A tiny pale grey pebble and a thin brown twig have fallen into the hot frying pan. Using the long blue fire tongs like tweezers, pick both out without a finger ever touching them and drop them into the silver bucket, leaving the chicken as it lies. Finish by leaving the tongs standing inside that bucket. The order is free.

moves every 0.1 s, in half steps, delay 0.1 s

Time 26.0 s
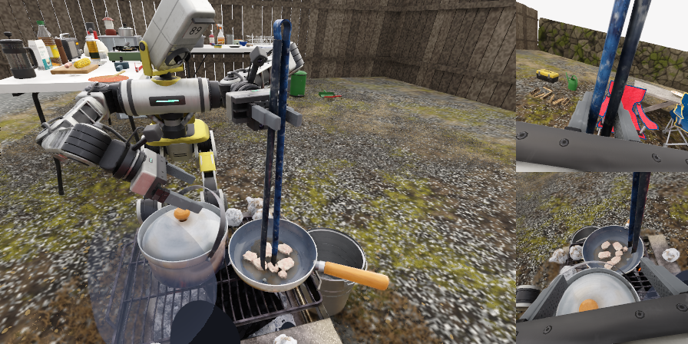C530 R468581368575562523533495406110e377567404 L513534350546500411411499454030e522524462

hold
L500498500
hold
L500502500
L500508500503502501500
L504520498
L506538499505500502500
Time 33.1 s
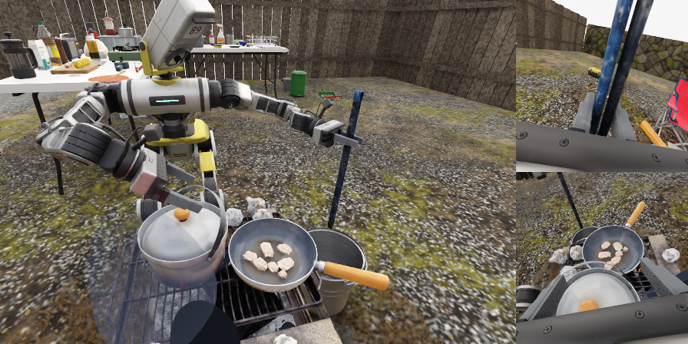C530 R468581368575562523533495406110e377567404 L578578427570504429428500430024e535585538

L516608484509498509500e499520482
L516610484509500509500e498524480
L514610483509500509500e496528477
L516610484509500509500e496532472
L517608481509498509500e494536469
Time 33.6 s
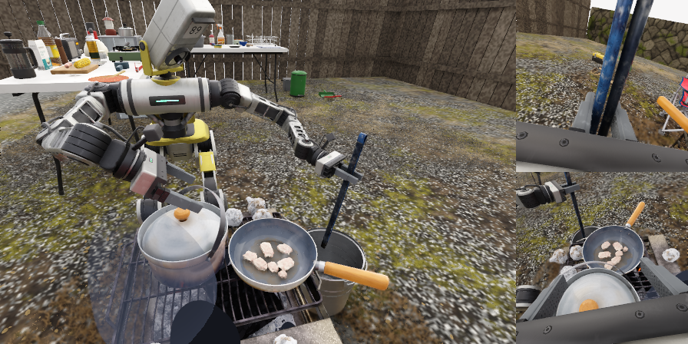C530 R468581368575562523533495406110e377567404 L583608423570514430429500429024e534592533

L519610480511498512500e493538463
L521608479512498514500e491536459
L522608479512498514500e491532455
L524608478515498515500e492530448
L524608478515498515500e491530443
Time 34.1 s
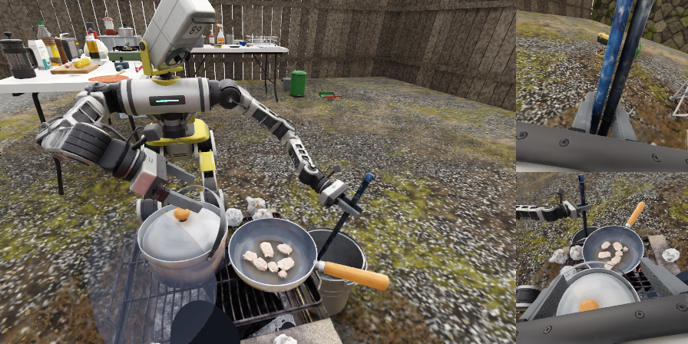C530 R468581368575562523533495406110e377567404 L588637417569528433431500428024e531603523

L524606478513498516500e491528439
L522608479513498516500e487526432
L522606481513498516500e482524426
L519598485511498512500e478520423
L517584489510498510500
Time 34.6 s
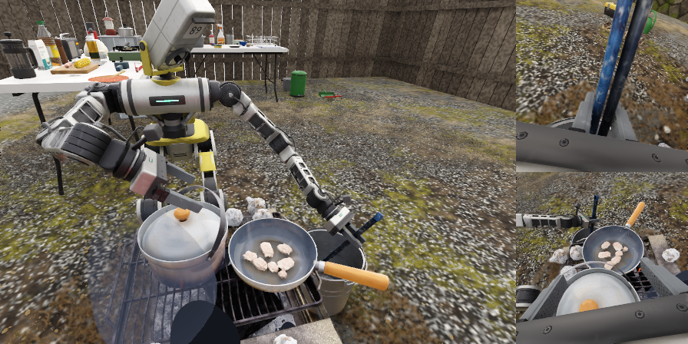C530 R468581368575562523533495406110e377567404 L594666411565544439432500427024e527611505

L512564493508498507500
L509546495506500506500
L505532497
L504522498502500504500
hold
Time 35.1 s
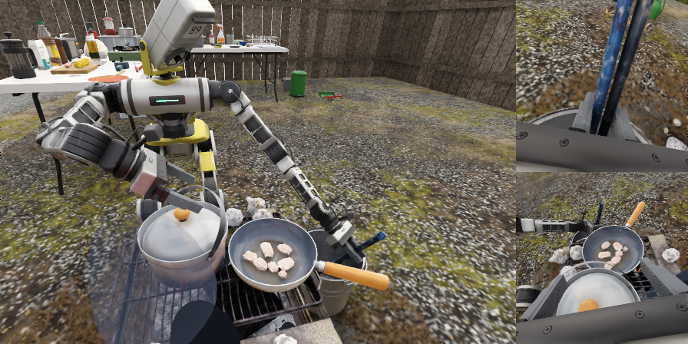C530 R468581368575562523533495406110e377567404 L597680409563551441432500427024e521614487

L502504499
hold
L500500500
hold
hold
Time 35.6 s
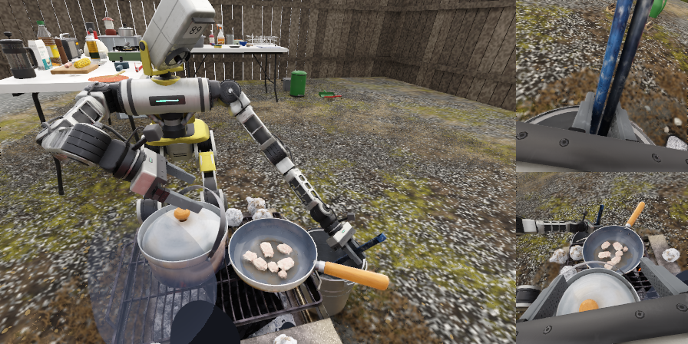C530 R468581368575562523533495406110e377567404 L597680409563551441432500427024e521614486

L500502500500500500540
L500502500500500500540
L498502501500500500540
L500500500500500500522
hold
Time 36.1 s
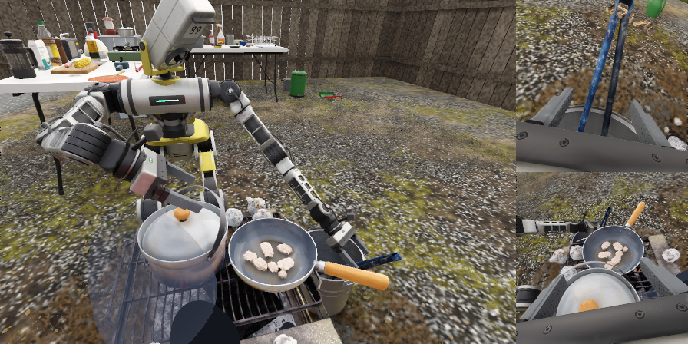C530 R468581368575562523533495406110e377567404 L597680409563551441432500427086e520614486

hold
hold
hold
L491480512
L477460524
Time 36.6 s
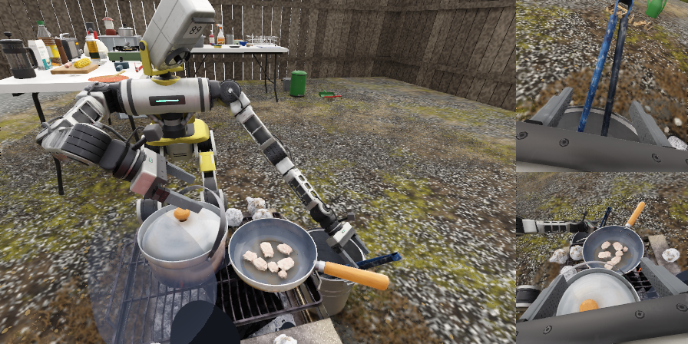C530 R469581368575562523533495406110e377567404 L597680409563551441432500427086e520614486

L462446535
L460432536500500500500
L462418535
L466412530500500500500
L472418524
